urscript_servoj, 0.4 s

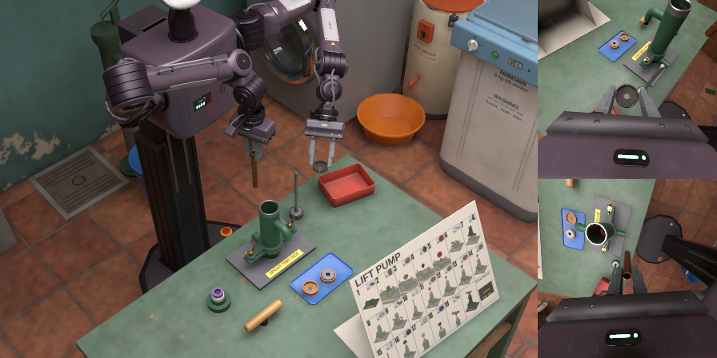R joints 141 24 -110 124 -65 39 -92, 346 -51 318, 0 -1 -100, -97 -23 0, 15. L joints 94 86 -112 134 -32 0 -108, 412 153 180, 37 -62 -70, -86 -51 0, 42. Torso joints 752. Base. Camera 1274 -976 1547, -48 51 -71, 74 67 -3
servoj([2.4611, 0.4197, -1.9191, 2.1702, -1.1343, 0.6820, -1.6124]) # right
rq_move(220) # right
servoj([1.6445, 1.5023, -1.9604, 2.3370, -0.5616, 0.0084, -1.8801]) # left
rq_move(157) # left
set_torso([0.752])
set_base([0.000, 0.000, 0.0000])

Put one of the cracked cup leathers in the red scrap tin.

servoj([2.4613, 0.4202, -1.9198, 2.1695, -1.1347, 0.6824, -1.6138]) # right
rq_move(255) # right
servoj([1.4578, 1.5419, -2.0702, 2.2379, -0.2753, -0.1471, -1.9483]) # left
rq_move(191) # left
